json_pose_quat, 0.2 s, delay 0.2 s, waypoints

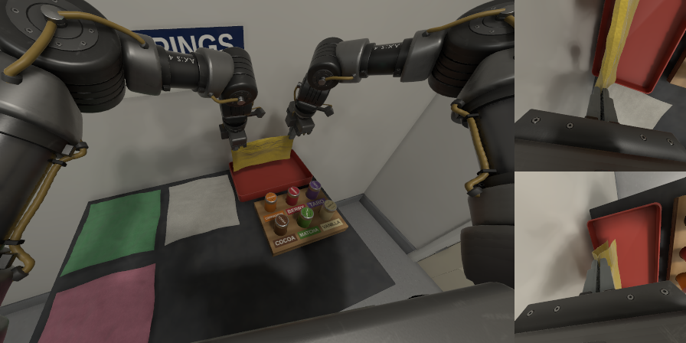R 662 -227 194, 36 6 -93, -92 -15 -36, 3. L 626 -8 193, 36 6 -93, -92 -15 -36, 3. Base. Head -9 46. Camera 130 -13 569, 69 -10 -72, -15 -99 0
{"right": {"position": [0.662, -0.227, 0.194], "rotation": [0.141, -0.748, 0.638, -0.119], "gripper": 0.003}, "left": {"position": [0.626, -0.008, 0.193], "rotation": [0.143, -0.749, 0.636, -0.118], "gripper": 0.003}, "base": [0.000, 0.000, 0.000], "head": [-0.151, 0.800]}

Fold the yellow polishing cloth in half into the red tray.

{"right": {"position": [0.700, -0.242, 0.174], "rotation": [0.212, -0.735, 0.618, -0.180], "gripper": 0.004}, "left": {"position": [0.664, -0.024, 0.173], "rotation": [0.212, -0.734, 0.620, -0.177], "gripper": 0.000}}
